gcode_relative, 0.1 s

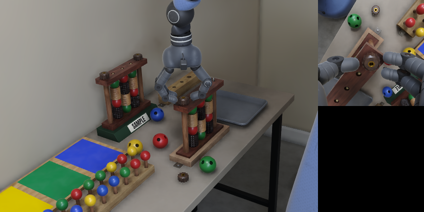R 586 16 210, 0 1 -100, 75 66 1, 38, tips 0 -31 159, 15 29 160, -15 29 161. Base. Camera -247 945 840, 63 -62 -46, -73 -68 -7

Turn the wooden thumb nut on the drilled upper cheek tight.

G91 G1 X0.5 Y-0.5 Z0.1 A-0.1 B0.1 C10.5 S37.7
